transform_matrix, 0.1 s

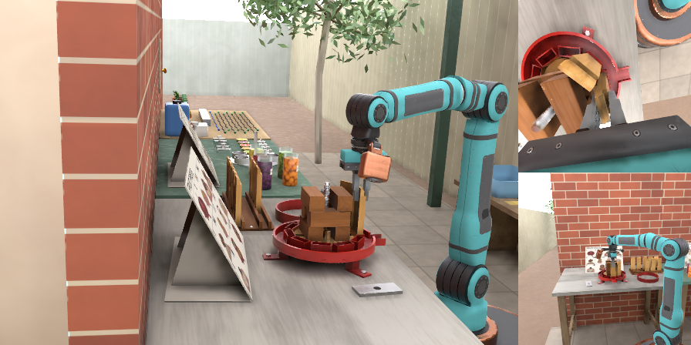R 550 251 170, 0 0 -100, -100 7 0, 15. Camera 1168 1720 594, -22 -95 -23, -98 22 4
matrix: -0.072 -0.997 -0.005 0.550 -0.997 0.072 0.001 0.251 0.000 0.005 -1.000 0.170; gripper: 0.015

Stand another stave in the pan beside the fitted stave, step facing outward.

matrix: -0.073 -0.997 -0.004 0.549 -0.997 0.073 0.001 0.250 -0.001 0.004 -1.000 0.169; gripper: 0.028
